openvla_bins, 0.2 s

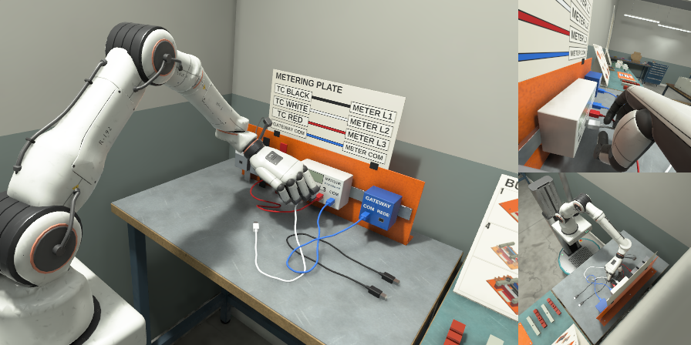R 125 79 1100, 39 77 51, 66 15 -73, 7, tips 25 46 155, 25 88 157, 8 62 105, -14 58 92, -30 56 85. Base. Camera 596, 8 -90 -42

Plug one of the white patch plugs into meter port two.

128 128 128 128 128 128 11 128 128 128 128 128 128 128 128 128 128 128 129 128 128 128 128 128 128
